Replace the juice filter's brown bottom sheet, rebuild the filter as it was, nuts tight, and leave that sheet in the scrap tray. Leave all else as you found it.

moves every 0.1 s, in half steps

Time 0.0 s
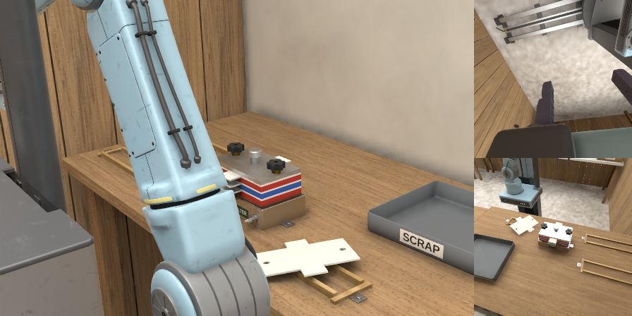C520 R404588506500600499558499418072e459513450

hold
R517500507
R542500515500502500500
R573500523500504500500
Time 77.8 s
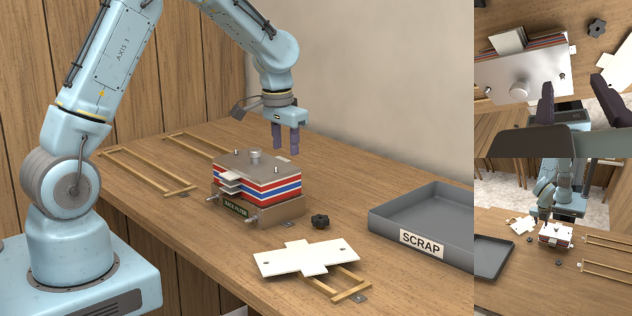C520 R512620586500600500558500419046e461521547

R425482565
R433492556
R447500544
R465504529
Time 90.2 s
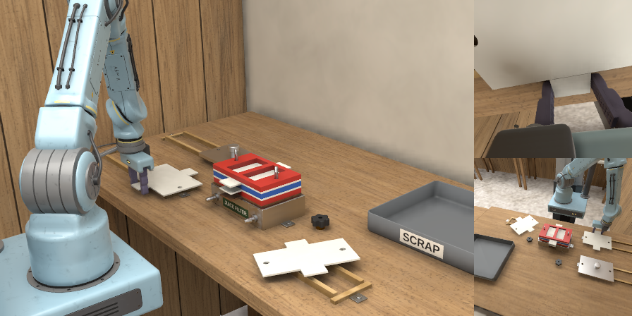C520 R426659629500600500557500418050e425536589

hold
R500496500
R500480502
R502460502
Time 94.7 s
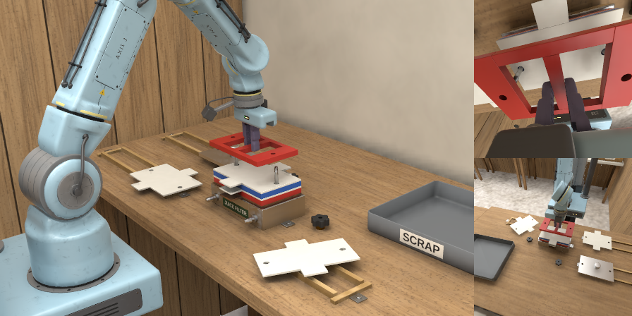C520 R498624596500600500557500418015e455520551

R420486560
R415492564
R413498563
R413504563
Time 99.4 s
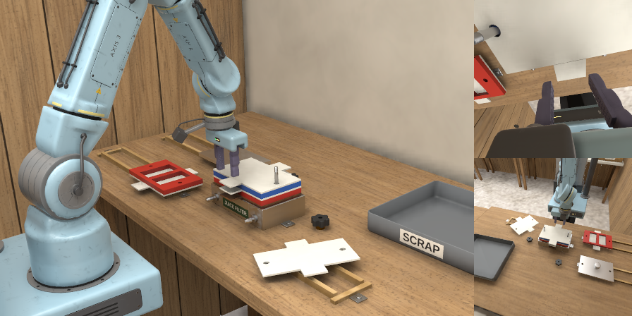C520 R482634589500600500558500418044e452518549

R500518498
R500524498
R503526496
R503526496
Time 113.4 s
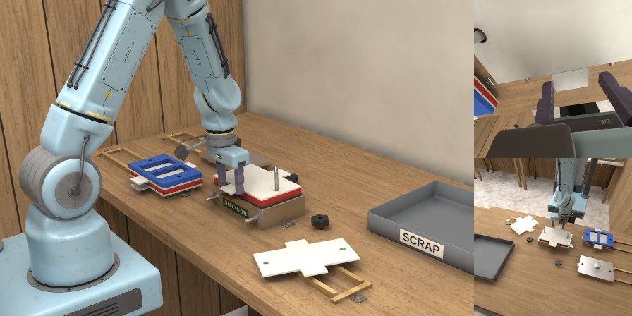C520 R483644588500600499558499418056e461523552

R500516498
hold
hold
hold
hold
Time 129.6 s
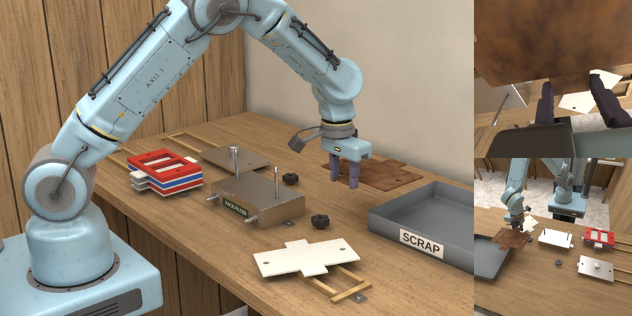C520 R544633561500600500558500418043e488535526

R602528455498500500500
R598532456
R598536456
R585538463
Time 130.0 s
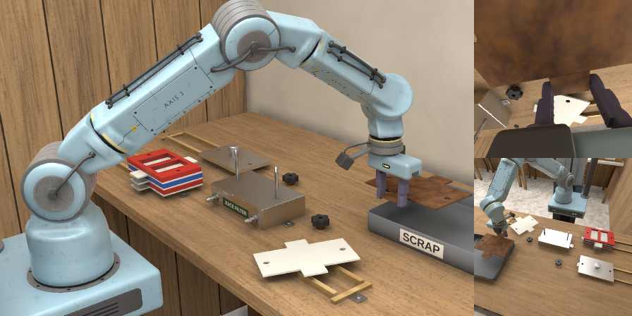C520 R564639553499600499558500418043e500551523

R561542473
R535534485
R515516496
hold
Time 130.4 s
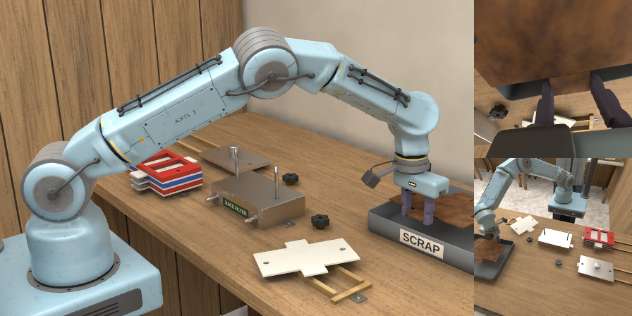C520 R575646548499600499558500418043e506561522

R500498502
hold
R500510500
R502530502
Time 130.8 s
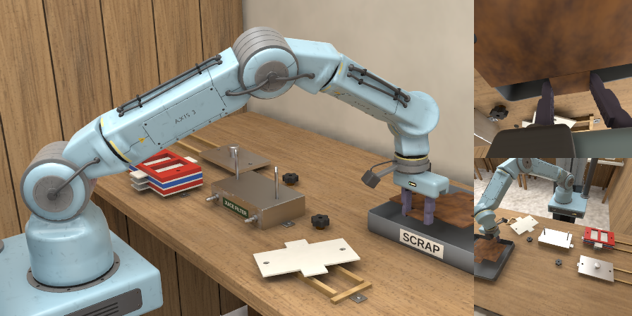C520 R575647548500600499558499418043e506561523

R503548505
R503554507
R501546504e513528496
R502532502
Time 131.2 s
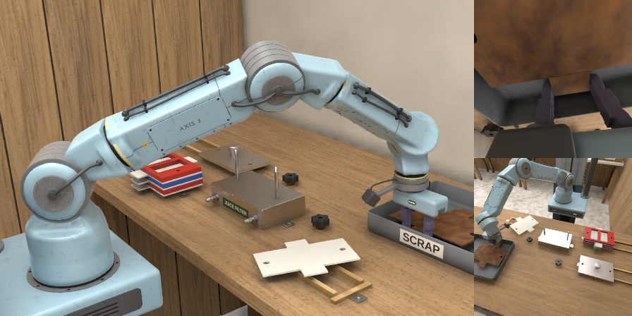C520 R576658549500600499558500418043e509567523

R500516498
R500506500
hold
hold
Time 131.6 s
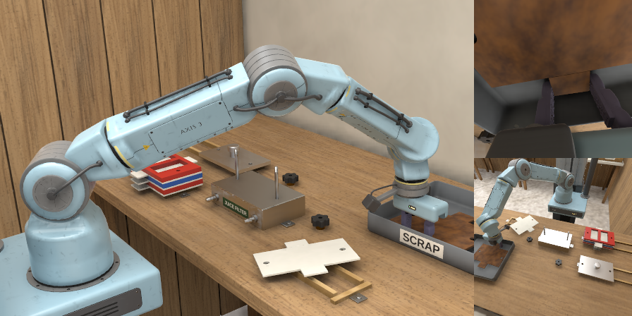C520 R576659549500600499558500418043e510569523

R500504500500500500513
hold
hold
hold
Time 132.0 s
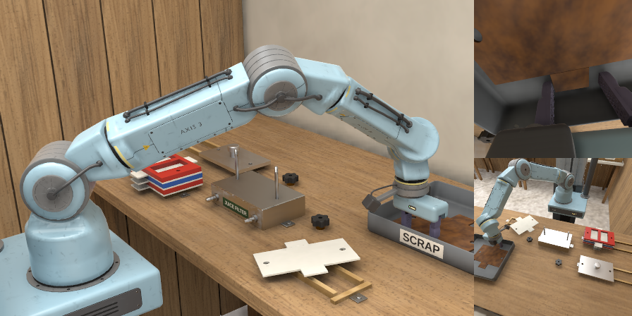C520 R576659549500600500557500418056e510569523

R498492502
R498470502
R497448504
R497438504
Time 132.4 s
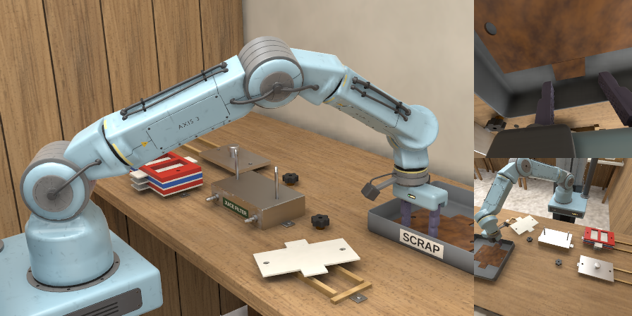C520 R576652549500600500558500418056e508565523

R486438496500494500500
R465438476498482502500
R442450459496470501500
R425472448496458501500
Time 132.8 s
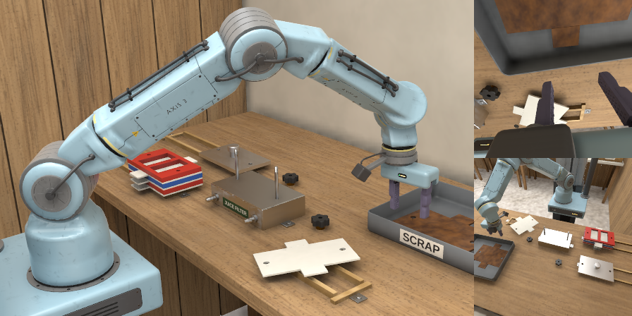C520 R569641545500600498567499426056e502552519

R414490442495452503500
R408502439493452503500
R412508442494454501500
R414514442494452501500e454456456
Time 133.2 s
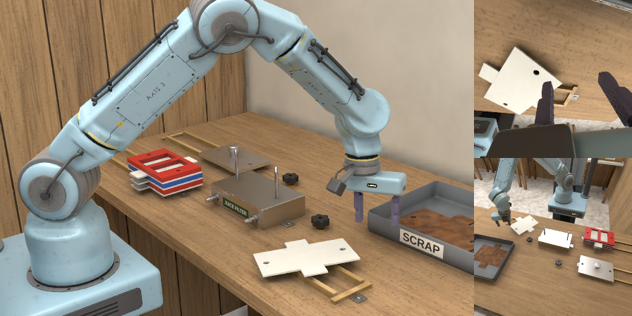C520 R547641530501600493591496459056e491538509

R414516442494452499500e456462459
R414518442494454499500
R414522442494454499500
R414526442494454499500
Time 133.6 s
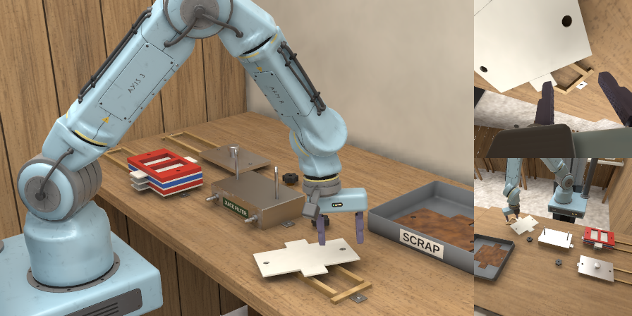C520 R528645517505599490600494494056e482530502

R425524450496460499500
R437522460496466499500
R461518476498478500500
R485508492
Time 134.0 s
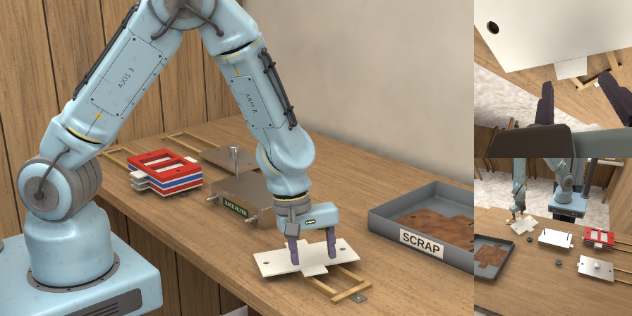C520 R517649510508599489599493516056e477527500

hold
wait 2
R500500500
hold
R503506505498500500500
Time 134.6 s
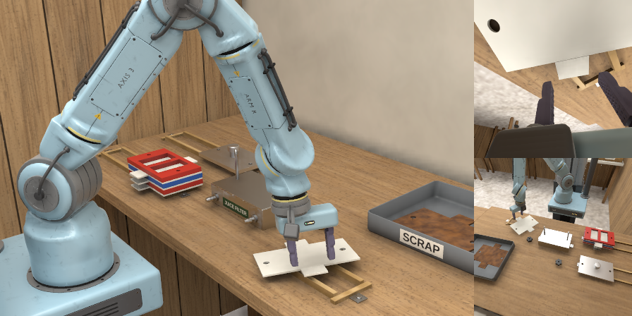C520 R517649510508599489599494515056e477527500

R507514507
R507520505
R506524501
R506524499
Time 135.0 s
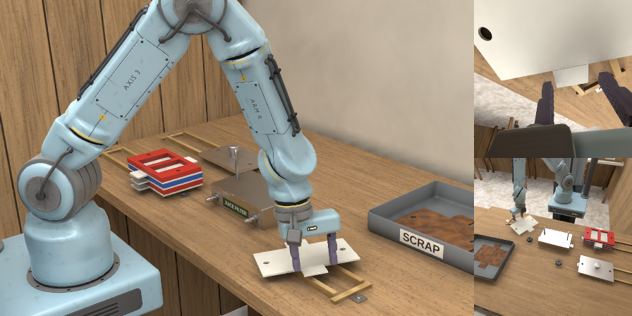C520 R518653511508599488599494515056e481530502

R504522499
R502512498
hold
hold
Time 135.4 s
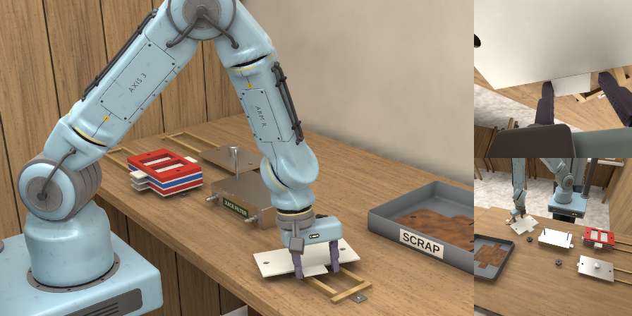C520 R519656511508599489599494515056e483532503

R500500498
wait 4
R502500498
hold
R500500500
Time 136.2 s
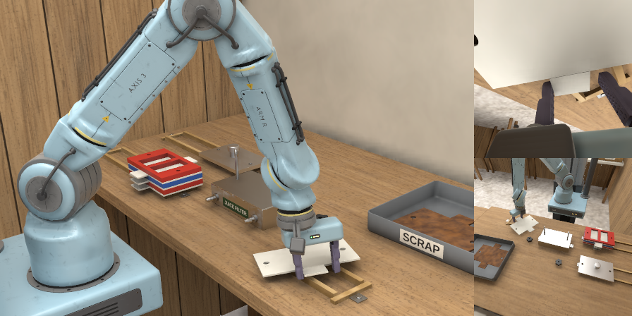C520 R519656510508599488599494515056e483532503

hold
R500500500500500500460
R500500500500500500460
R500500500500500500460
R500500500500500500460
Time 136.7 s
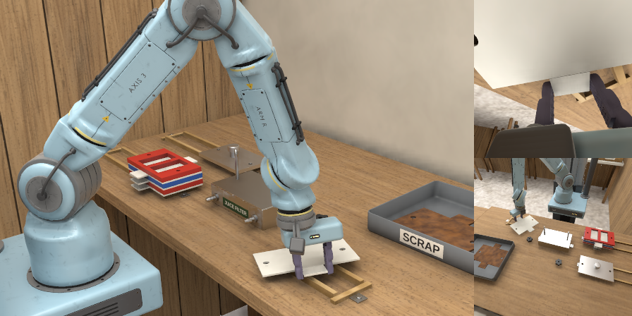C520 R519656510508599488599494515043e483532503

R500500500500500500490
R500500500500500500490
R500492500500500500490
R500476500
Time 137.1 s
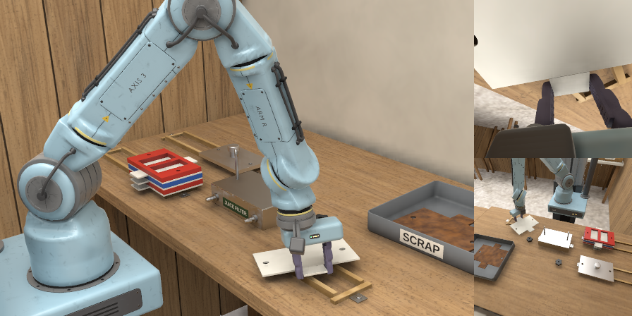C520 R519656510508599488599494515043e483531503

R497452506500502500500
R491428517502508502500
R482416536502516502500
R473422557504522501500
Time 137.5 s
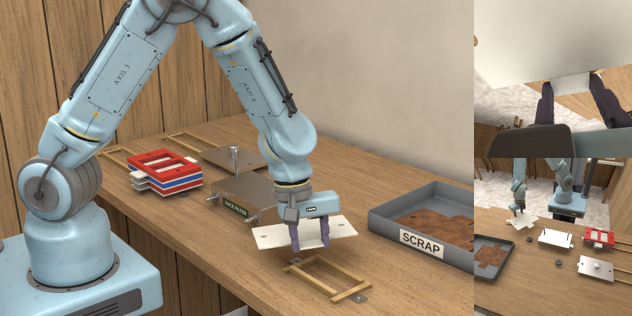C520 R518644513507599488599494511043e472523502

R466436576504528503500
R461450583504534503500
R460460589506538503500e466478537
R458470591506538501500e474484534
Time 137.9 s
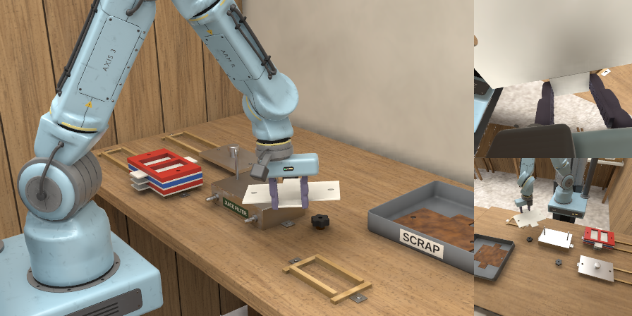C520 R510631529504599490599495488043e462516510

R458478591506538501500
R457482597506538501500
R457484597506538501500
R456490598506538501500
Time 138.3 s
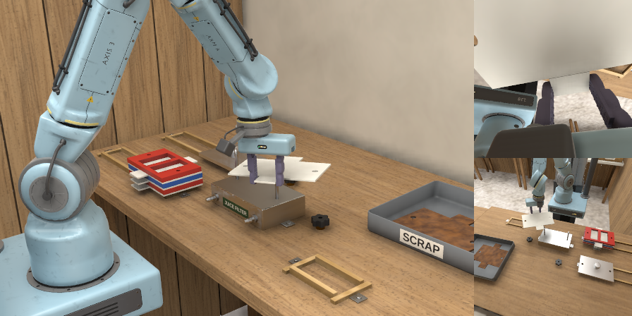C520 R499626552501600493590497457043e458514519

R454494598506540501500
R454498598504540499500
R457502597504540499500
R456508598506540499500
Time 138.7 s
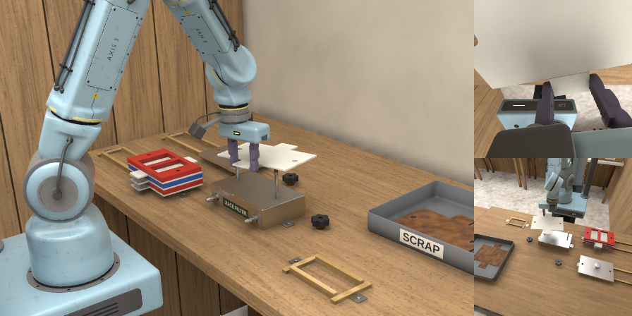C520 R489625573500600496573498432043e456514530

R461512585506536499500
R470518564504526499500
R484516538502516498500
R496508516
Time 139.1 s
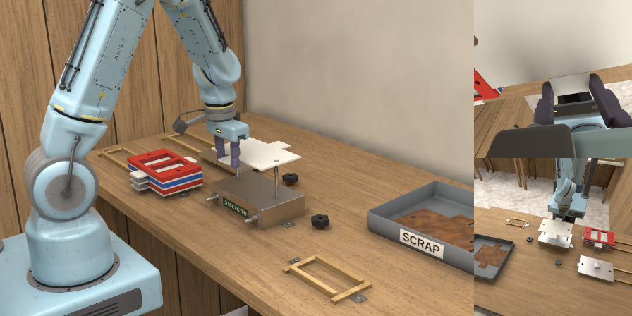C520 R483628587500600499558499419043e457516539

R500502502
hold
hold
R500512500
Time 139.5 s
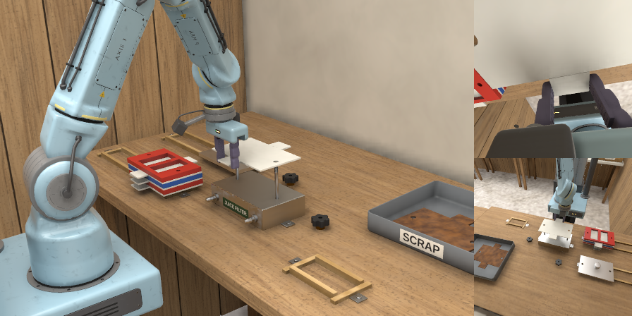C520 R483629587500600500557499418043e457517539

R500524502
R502536502
R500544500e532522517
R500552500e535526522
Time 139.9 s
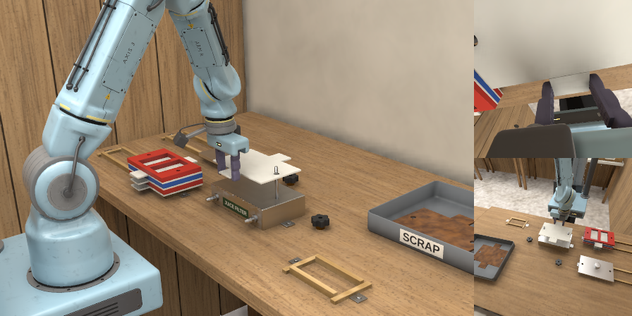C520 R483637588500600500558499418043e462520543

R500556500e530528529
R500550500e523526532
R500544498500500500500e520522529
R500530500e513516522
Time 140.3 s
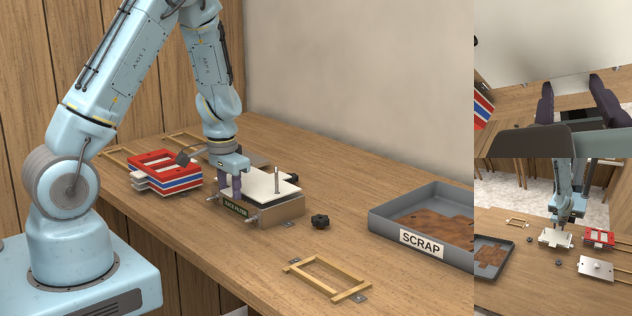C520 R483647587500600500558500418043e468525549

R500520500e506512515
R500508500
hold
hold
